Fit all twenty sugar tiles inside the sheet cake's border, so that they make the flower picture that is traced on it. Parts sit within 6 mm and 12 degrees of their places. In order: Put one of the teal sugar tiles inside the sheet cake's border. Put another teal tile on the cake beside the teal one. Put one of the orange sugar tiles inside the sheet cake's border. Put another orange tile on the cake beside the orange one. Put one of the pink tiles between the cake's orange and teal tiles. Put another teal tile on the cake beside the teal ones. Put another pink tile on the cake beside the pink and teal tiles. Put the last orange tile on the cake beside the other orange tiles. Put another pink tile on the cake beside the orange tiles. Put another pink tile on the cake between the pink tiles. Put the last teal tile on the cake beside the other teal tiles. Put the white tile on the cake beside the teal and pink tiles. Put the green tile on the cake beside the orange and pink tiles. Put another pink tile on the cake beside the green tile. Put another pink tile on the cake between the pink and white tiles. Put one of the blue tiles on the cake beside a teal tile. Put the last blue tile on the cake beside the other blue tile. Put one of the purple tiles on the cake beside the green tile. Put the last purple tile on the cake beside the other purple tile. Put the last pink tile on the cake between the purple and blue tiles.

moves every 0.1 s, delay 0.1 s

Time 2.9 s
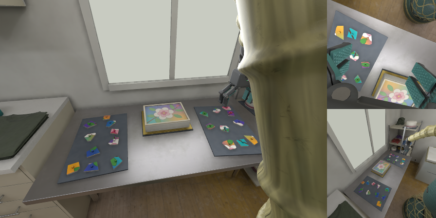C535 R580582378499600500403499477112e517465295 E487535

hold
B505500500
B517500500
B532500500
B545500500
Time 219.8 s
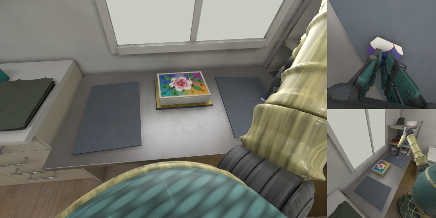C550 R664653400499600500425499566011e605500347 E468550

hold
hold
R497498499
R497498499
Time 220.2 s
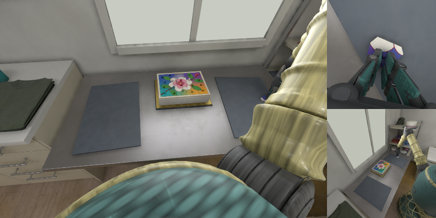C550 R663653399499600500425499566011e603499345 E468550

R497498499
hold
hold
hold
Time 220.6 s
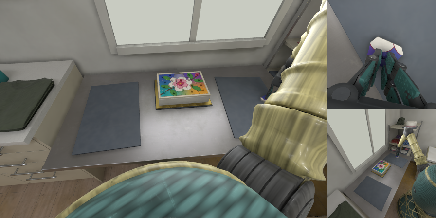C550 R662652398499600500425500566011e602498345 E468550

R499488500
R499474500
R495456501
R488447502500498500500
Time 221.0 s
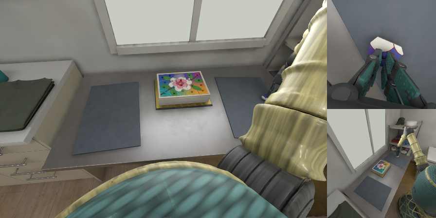C550 R662649398499600500425500566011e600495343 E468550

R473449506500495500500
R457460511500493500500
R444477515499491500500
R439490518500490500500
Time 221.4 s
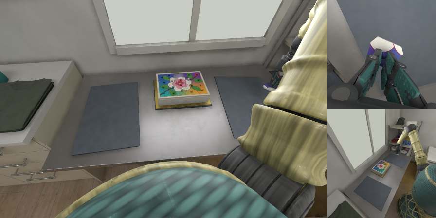C550 R651628401499600501421499561011e586481337 E468550

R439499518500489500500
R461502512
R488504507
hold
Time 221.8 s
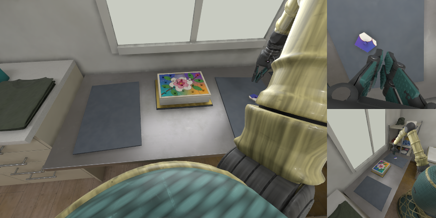C550 R631623409501600500413501550008e578478341 E468550

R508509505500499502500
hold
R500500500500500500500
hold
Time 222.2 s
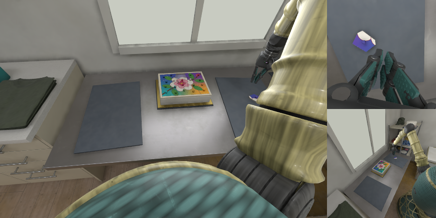C550 R633626411499600500413499549007e582481343 E468550

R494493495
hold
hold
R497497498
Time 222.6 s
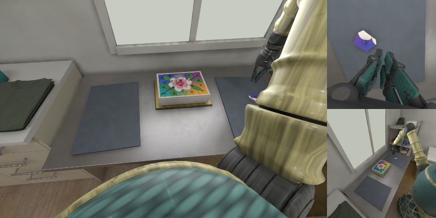C550 R630626408499600500413499550008e576478339 E468550

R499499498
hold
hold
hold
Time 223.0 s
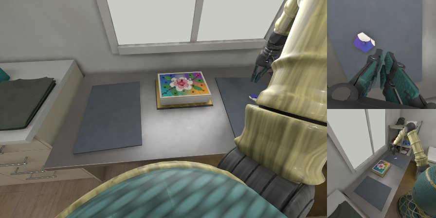C550 R632623409500600500413500550008e580478342 E468550

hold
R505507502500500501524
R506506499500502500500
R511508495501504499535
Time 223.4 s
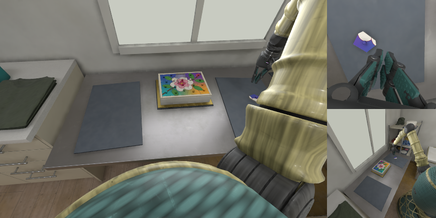C550 R634626410499600500413499550008e583481344 E468550

R515512494501505499500
R517514493500505500508
R518516494500505500500
R517516496500505499515
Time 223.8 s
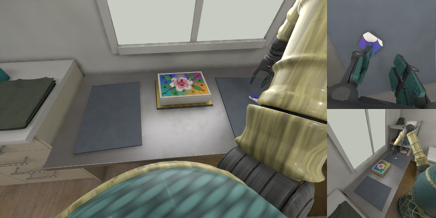C550 R639630409499600500416499554046e586484345 E468550

R515515497500504500500
R514513498500504500500
R513511498500503500500
R510509499500502500500
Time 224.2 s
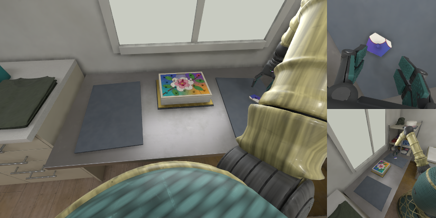C550 R648637408500600500420499561067e594490349 E468550

R507506499500502500500
R504502498
R501500497
hold
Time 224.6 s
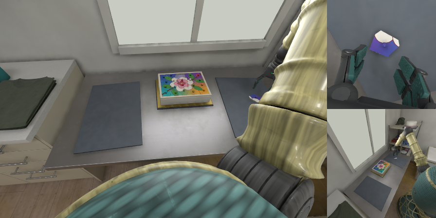C550 R651641407499600500422499563067e595492349 E468550

hold
hold
hold
hold
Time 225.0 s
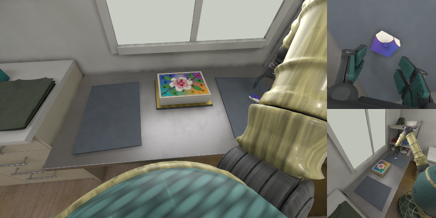C550 R649641406499600500422499563067e592491347 E468550

R498499498
hold
hold
R500501500
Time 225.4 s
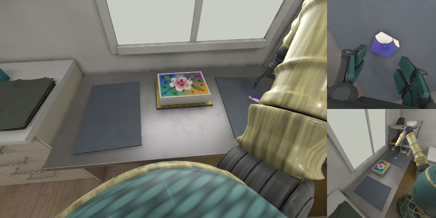C550 R649640405500600500422500563067e592490347 E468550

hold
R501503500500500500463
R501510499
R500518498
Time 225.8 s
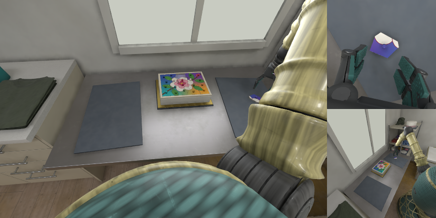C550 R651640406500600500422500563067e595492349 E468550

R500522498
R500522498
R498517499
R497513499
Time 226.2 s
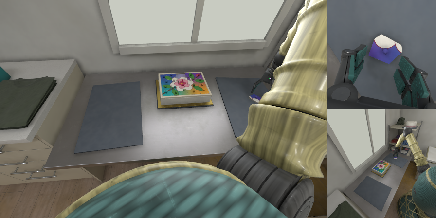C550 R651649406499600500422500563063e598497351 E468550

R497508498
R497504497
R497501497
hold
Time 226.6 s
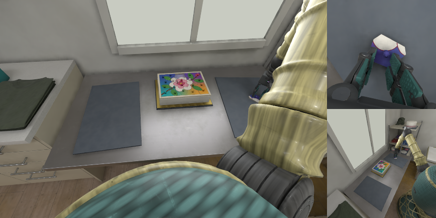C550 R648653405499600500422499563030e596498351 E468550

hold
R498501498500500500479
hold
hold
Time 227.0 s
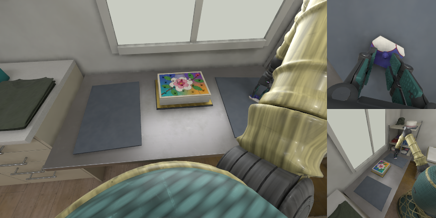C550 R648653404499600500422499563030e597498351 E468550

hold
hold
hold
hold
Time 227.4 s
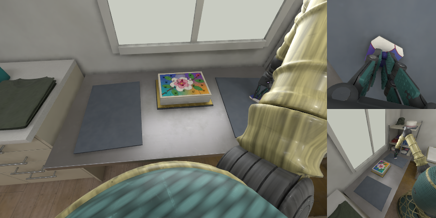C550 R650653405499600500422499563012e599499352 E468550

hold
R502503501
R504504502
hold
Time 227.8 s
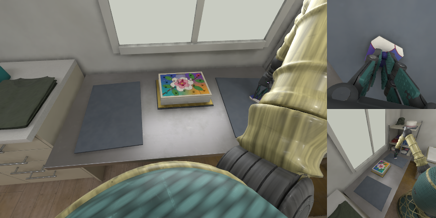C550 R651653406499600500422499563012e601500353 E468550

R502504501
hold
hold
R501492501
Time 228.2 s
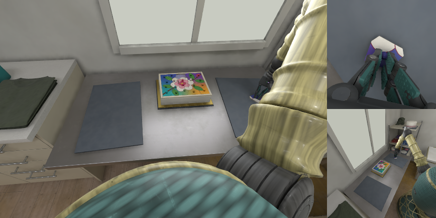C550 R652653407499600500422499563012e602501354 E468550

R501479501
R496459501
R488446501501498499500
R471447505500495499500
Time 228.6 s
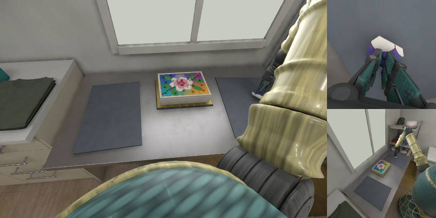C550 R649643406499600500422499563012e595495349 E468550

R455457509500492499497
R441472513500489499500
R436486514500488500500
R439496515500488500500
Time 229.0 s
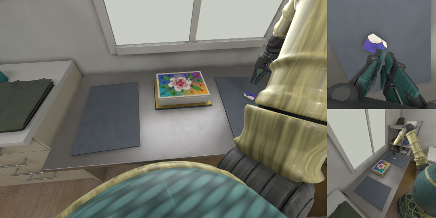C550 R628629409500600500415500552008e576480341 E468550

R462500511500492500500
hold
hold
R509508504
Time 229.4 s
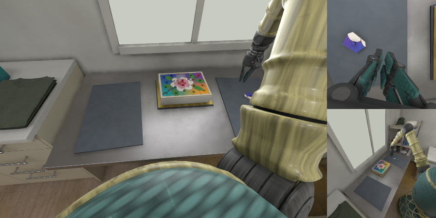C550 R620626416502600501410501544008e575479347 E468550

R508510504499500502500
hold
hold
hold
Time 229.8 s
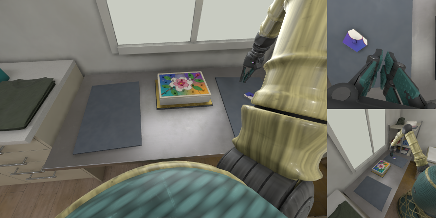C550 R619630415499600500410499544008e574481346 E468550

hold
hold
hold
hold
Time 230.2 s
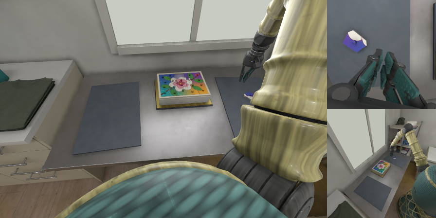C550 R617628414500600500410500544008e572479344 E468550

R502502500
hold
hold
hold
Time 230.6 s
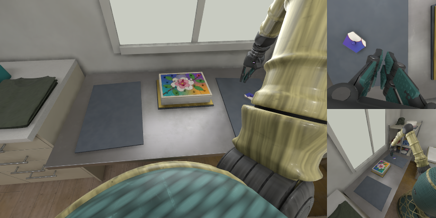C550 R621627416500600500410500544008e578481348 E469550

R510504498500503500523
R517506494501506499535
R523508492501508499500
R525510492500508500533
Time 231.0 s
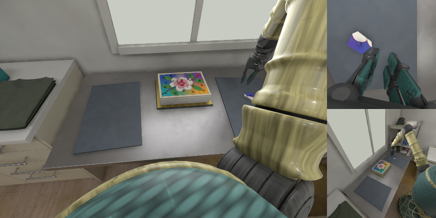C550 R625631414500600500413499549032e578483347 E468550

R525511494500507500500
R525511495500507500514
R522511497500506500500
R519511497500505500500
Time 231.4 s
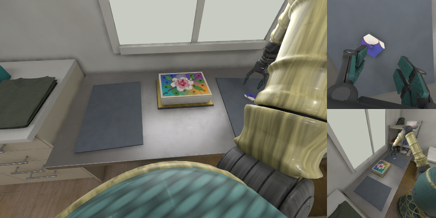C550 R637635413499600500419499558068e587487350 E468550

R515506498500504499500
R511502496500503499500
R507501496500503500500
R504500496
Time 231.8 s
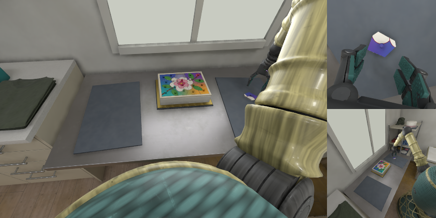C550 R642639411500600500422500562068e588490350 E468550

hold
hold
hold
hold
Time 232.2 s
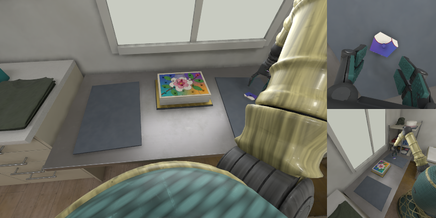C550 R642639410499600500423499563068e587490349 E468550

hold
R500501500
R500506500500501500463
R500515498
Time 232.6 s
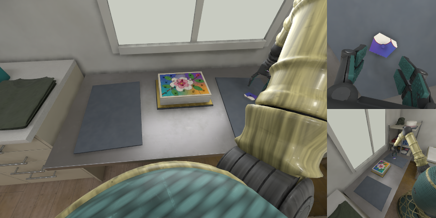C550 R643638410500600500423500563068e589490350 E468550

R500521498500500500500
R500524499
R500522499
R499515499
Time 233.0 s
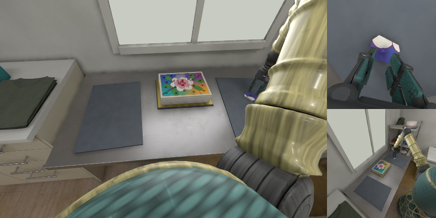C550 R644646410500600500423500564031e593495354 E468550

R498510498
R497506497
R496502498
R496499498
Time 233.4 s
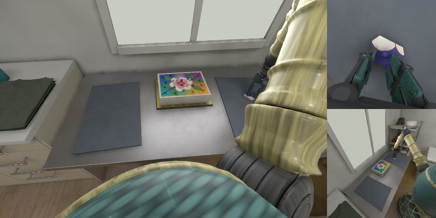C550 R642653409499600500423500564031e591498353 E468550

hold
hold
R498499499500500500479
hold
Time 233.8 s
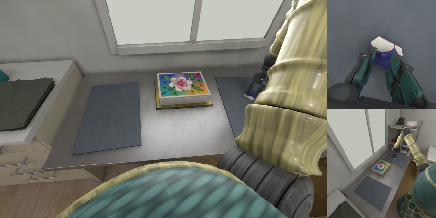C550 R640652408500600500423500564030e590496353 E468550

hold
hold
hold
R502502501500500500497
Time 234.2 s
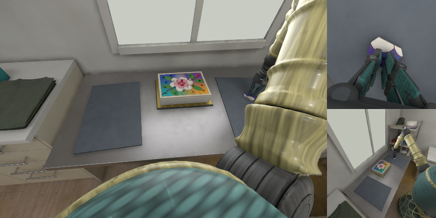C550 R642652409500600500423500564012e592497354 E468550

R502502501
hold
hold
hold
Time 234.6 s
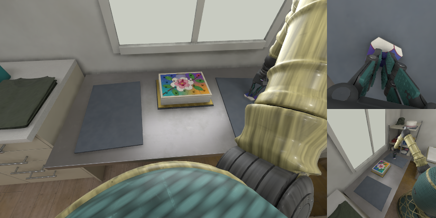C550 R644652410500600500423500564012e595499356 E468550

R500488500
R499473500
R495454501501499500500
R488444501500498500500
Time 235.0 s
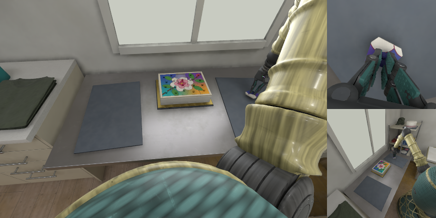C550 R643645410499600500423499564011e592496353 E468550

R471446505500494499500
R454458509500491499500
R442475512500488499500
R436488515500487500500
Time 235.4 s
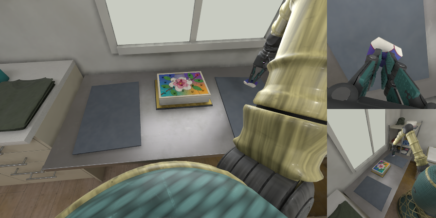C550 R628627412500600501417499556011e576481344 E468550

R435497516500486500500
R437501518499486501500
R440503519499486501500
R443505521500486501500
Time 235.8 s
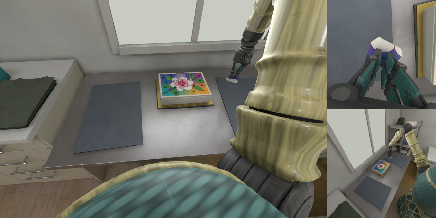C550 R606624419501600500408500540011e566478347 E468550

R444506520500487501500
R440502519500487501500
R437498516500486501500
R435497515500486501500
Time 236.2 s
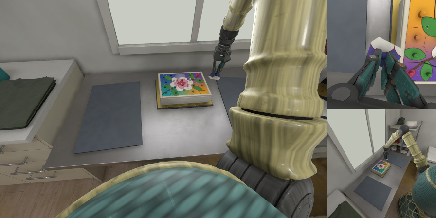C550 R577625429500600500402500518011e554479350 E468550

R436498516500486501500
R438500518500486501500
R441502518500487501500
R440501518501487501500
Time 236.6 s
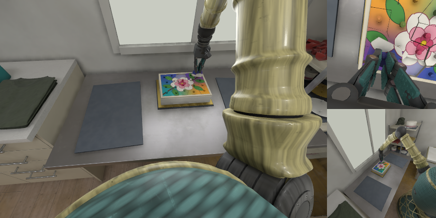C550 R551625436500600499400500497011e543481353 E468550

R446504514501488500500
R457509510500490500500
R475518506500494501500
R491521503
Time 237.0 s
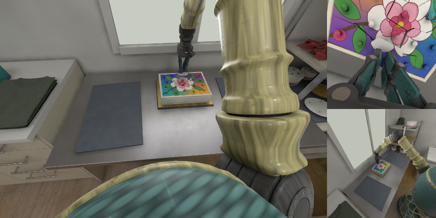C550 R532627442500600500402500482011e533485357 E468550

R499514500
hold
R500499499
hold
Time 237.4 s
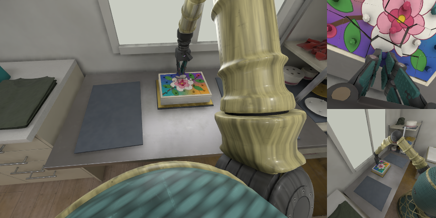C550 R530633443499600500402499481011e532489360 E468550

hold
hold
R500498499
hold
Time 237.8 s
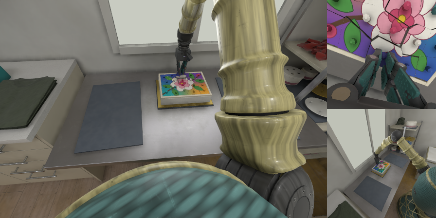C550 R530633443499600500402499481011e532489360 E468550

R499498499
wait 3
R500501500
R500503500
R500505500
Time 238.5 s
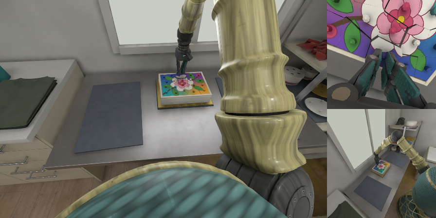C550 R530633443499600500402499481011e532489360 E468550

R500507500
R500505499
R500503499
R500502500
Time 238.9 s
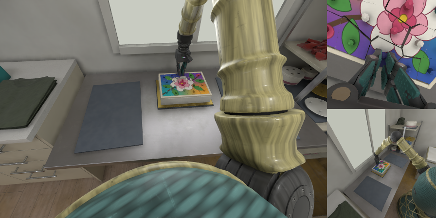C550 R530635443499600500402499481011e532490361 E468550

R499502500
R499501500
hold
hold
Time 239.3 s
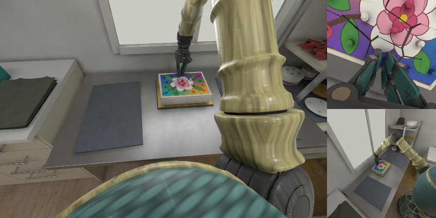C550 R530636443499600500402499481011e532491361 E468550

R500501499500500500510
hold
hold
hold
R500493500
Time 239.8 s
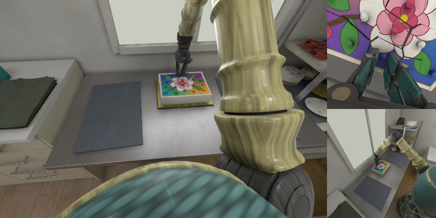C550 R530637443499600500402499481022e532491361 E468550

R500482500
R499467498
R499454494500501500500
R500447487500504500528e494469469
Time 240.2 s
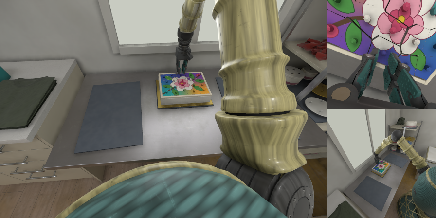C550 R530630442499600500402499481022e532487358 E468550

R501449477500507499500e492467464
R501454468500509499540e493466459
R502457461500510500537e493466455
R502458457499512500540
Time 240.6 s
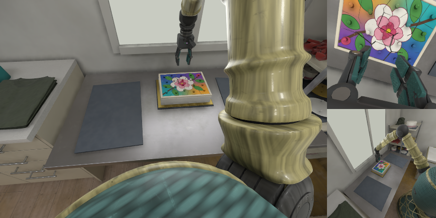C550 R530611436500600501401500488053e530473343 E468550

R502458455499513500530
R501458456499513500516
R502460457499512500500
R502466463499510500500
